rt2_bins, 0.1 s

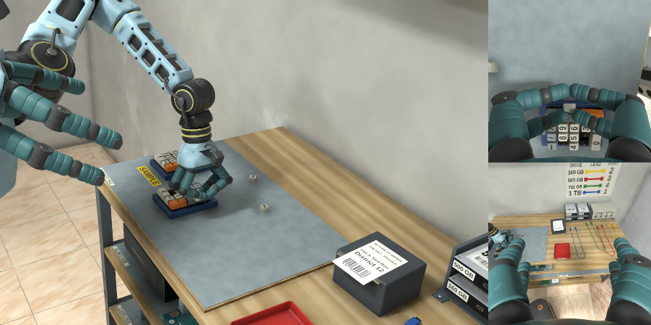R 430 -33 464, 48 74 -48, 84 -55 -1, 112, tips 19 -66 131, 19 66 131, -19 66 131, -19 -66 131. L 251 466 55, 18 -10 -98, -47 -88 0, 0, tips 19 6 108, 19 -7 108, -19 -11 109, -19 11 109. Base. Camera 805 -400 705, -41 78 -48, 87 49 5

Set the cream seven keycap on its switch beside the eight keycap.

0 128 128 128 128 128 128 0 128 128 128 128 128 128 128 128 128 128 128 128 120 133 128 128 128 128 255 128 128 128 128 128 128 128 128 128 128 128 128 128 128 128
